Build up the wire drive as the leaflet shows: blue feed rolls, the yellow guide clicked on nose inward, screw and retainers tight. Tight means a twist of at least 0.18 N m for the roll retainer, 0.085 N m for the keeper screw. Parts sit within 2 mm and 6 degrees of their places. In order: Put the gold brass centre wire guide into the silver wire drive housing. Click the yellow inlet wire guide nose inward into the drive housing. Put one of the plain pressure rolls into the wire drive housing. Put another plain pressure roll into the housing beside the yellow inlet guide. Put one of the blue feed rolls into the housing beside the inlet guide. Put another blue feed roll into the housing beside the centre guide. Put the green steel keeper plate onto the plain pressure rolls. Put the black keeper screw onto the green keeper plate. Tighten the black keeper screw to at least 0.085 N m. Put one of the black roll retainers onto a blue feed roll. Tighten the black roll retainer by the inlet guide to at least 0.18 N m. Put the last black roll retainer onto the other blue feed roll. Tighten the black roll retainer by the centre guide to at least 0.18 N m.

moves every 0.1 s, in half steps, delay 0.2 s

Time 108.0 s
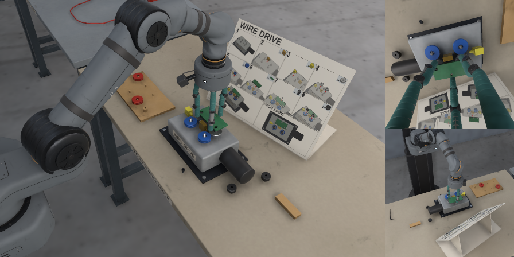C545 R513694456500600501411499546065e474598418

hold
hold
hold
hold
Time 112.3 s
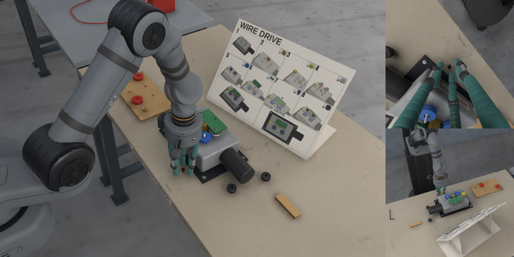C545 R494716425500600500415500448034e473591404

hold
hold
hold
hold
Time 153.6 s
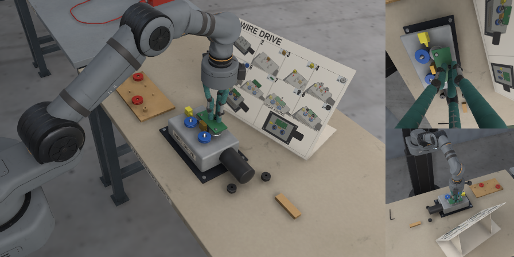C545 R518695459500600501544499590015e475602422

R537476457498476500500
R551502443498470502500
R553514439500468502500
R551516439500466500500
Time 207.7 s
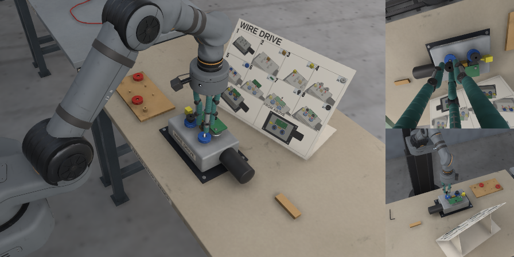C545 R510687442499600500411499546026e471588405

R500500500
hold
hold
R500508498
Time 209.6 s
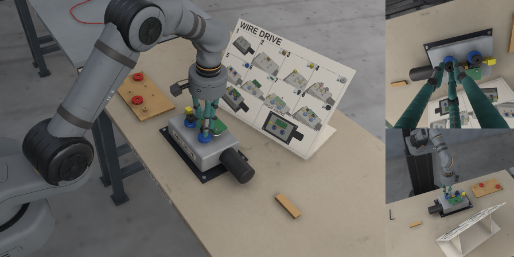C545 R509691442500600500411500546026e471590407

hold
hold
R500500502500544500500
R500500502500588500500
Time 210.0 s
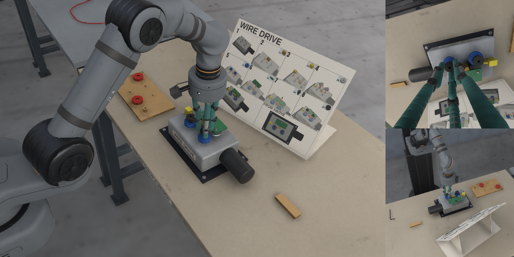C545 R509693442500600500411500546026e472590407

R500500502500602500500
R500500502500602500500
R500500502500604500500
R500500502500606500500
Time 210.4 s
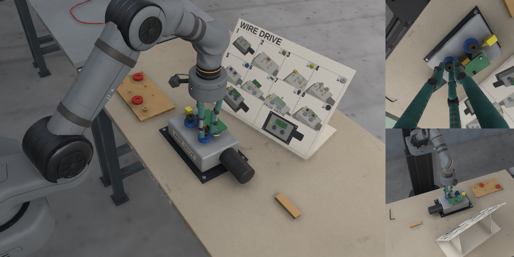C545 R509693442500600500463500593026e472590408

R500500502500606498500
R500500502498604498500
R500500502498602500500
R500500502500602498500
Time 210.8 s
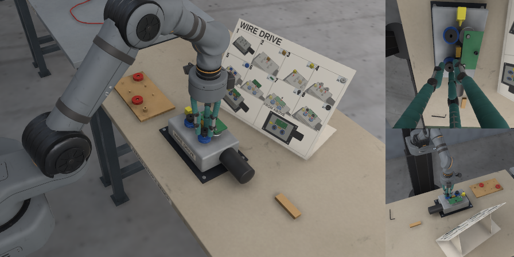C545 R509693442500600500541500591026e471589409

R500500502500604498500
R500500502500604500500
R500500502500604500500
R500500502498604498500
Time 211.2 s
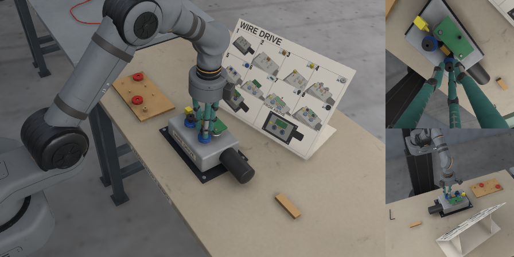C545 R509693442500600500593500536026e470589411

R498500502498604498500
R500500502498604500500
R500500502500604500500
R498500502500598498500
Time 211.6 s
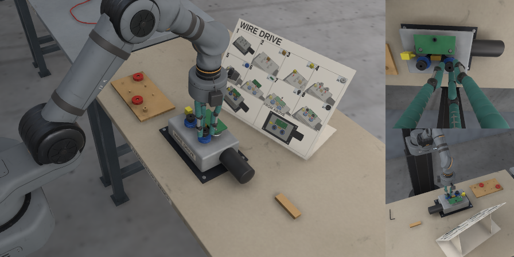C545 R509693442500600500591500459026e469589413

R498500502500560500500
R500500502500520500500
hold
R500500502500500500500
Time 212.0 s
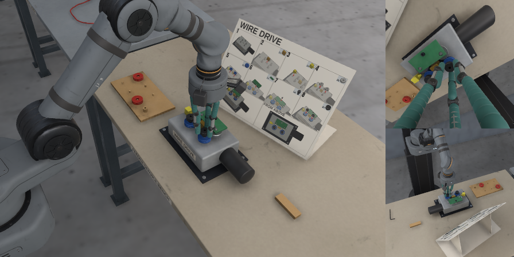C545 R509693442500600500563500422026e468589413

hold
R498500502500500500515
R498500502500500500507
hold
hold
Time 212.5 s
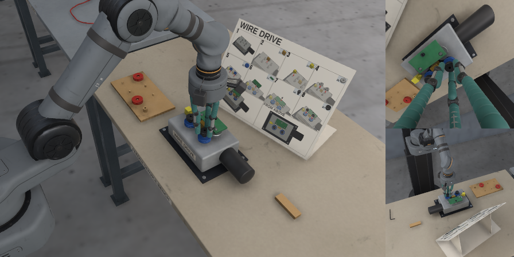C545 R509693442500600500563500422030e468589414

R502500498500492500500
R502500498500454500500
R500500500500414500500
R500500500500396500500
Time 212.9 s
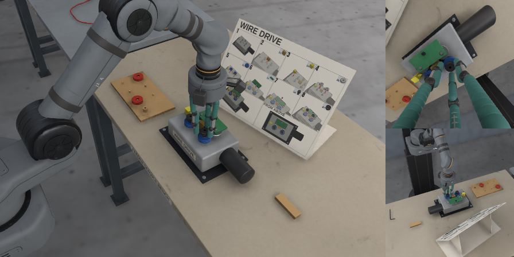C545 R509693442500600500573500432033e468589413

R500500500500392502500
R500500500500392502500
R500502500500394500500
R500502500502392500500
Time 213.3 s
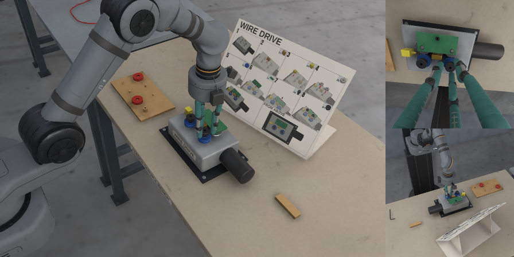C545 R509693442500600499600500506033e469589412

R500500498502392502500
R502500498500392502500
R500500500500394502500
R500500502500394502500
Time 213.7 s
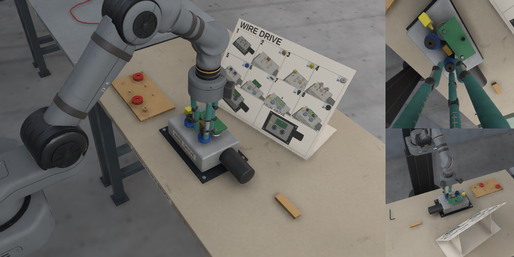C545 R509693442500600500572500570033e470589411

R500500500502392500500
R500500500502392500500
R500500500500394502500
R500500500500394502500
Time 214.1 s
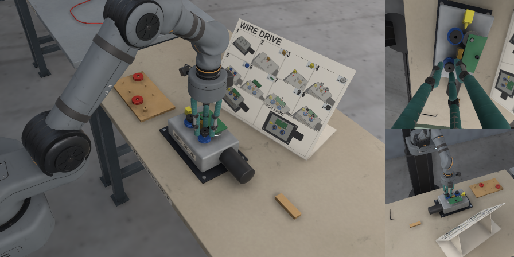C545 R509693442500600500488500599033e471589409

R500500500500392502500
R500500500500392500500
R500500500500394500500
R500500500500392502500
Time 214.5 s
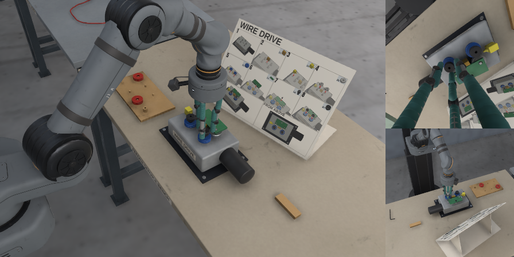C545 R509693442500600500420500559033e471590408

R502500500500392502500
R502500498500394502500
R500500500500394502500
R500500500502392500500
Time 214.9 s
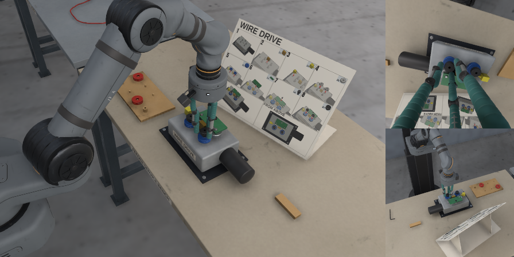C545 R509693442500600499402500483033e472590407

R500500500502392500500
R500500498500392500500
R500500500500392502500
R500500500500392502500
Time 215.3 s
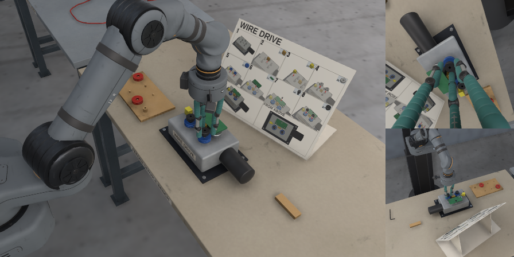C545 R509693442500600500437500422033e472591406

R500500500500400500500
R500500500500438500500
R500500500500478500500
hold
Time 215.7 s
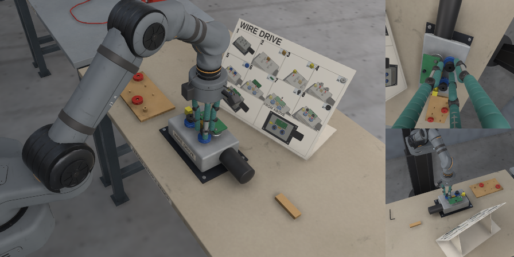C545 R509693442500600500510500401033e473592405

R500500500500502500484
hold
R500500500500500500500
hold
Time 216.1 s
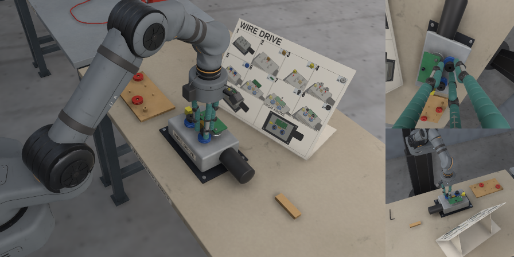C545 R509693442500600500511500401027e473592405

hold
hold
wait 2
R500500500500546500500
R500500500500590500500e500500498
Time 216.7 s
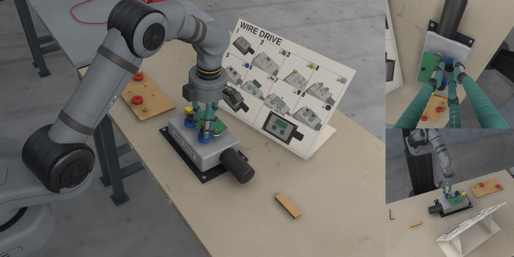C545 R509693442500600500511500401026e473592405

R500500502500606498500
R500500502500606498500
R500500502500608500500
R500500502500608500500
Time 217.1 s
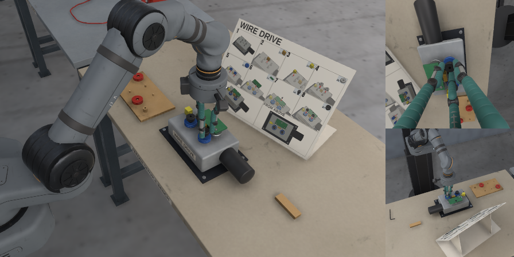C545 R509693442500600500441500419026e473591405

R500500502500606500500
R500500502500606500500
R500500502500608500500
R500500502500608500500
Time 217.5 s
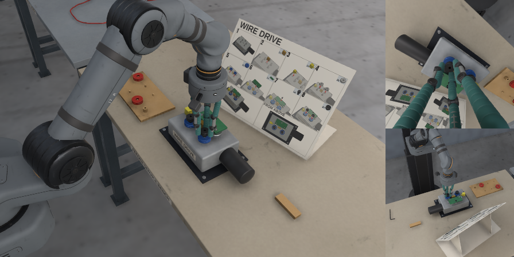C545 R509693442500600500401500487026e472591406

R500500502498608500500
R500500502498606500500
R500500502500606498500
R500500502500608498500
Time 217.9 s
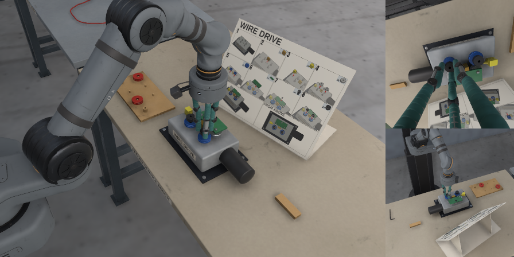C545 R509693442499600499422500563026e472590408

R500500502500606498500
R500500502500606498500
R500500502500606498500
R500500502500608498500e500500500
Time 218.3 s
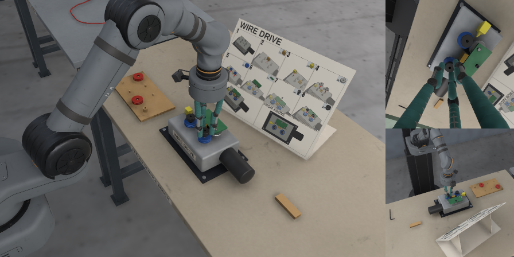C545 R509693442500600500492500600026e471589409

R500500502500606498500
R500500502500608498500
R500500502498608500500
R500500502500606500500
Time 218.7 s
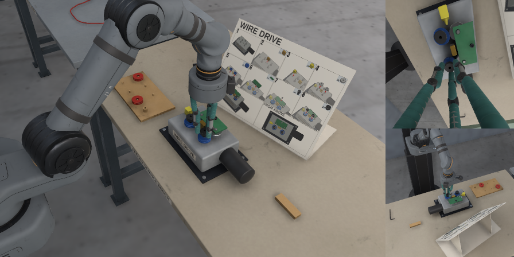C545 R509693442500600500568500574026e471589410

R500500502500606498500
R500500502498606498500
R500500502498606498500
R500500502498608498500
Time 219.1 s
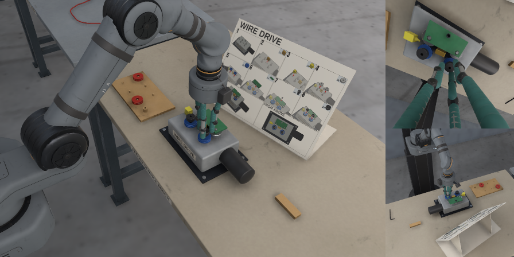C545 R509693442500600500599500512026e470589411

R500500502500608500500
R500500502500600500500
R500500502498562500500
R500500502500522500500
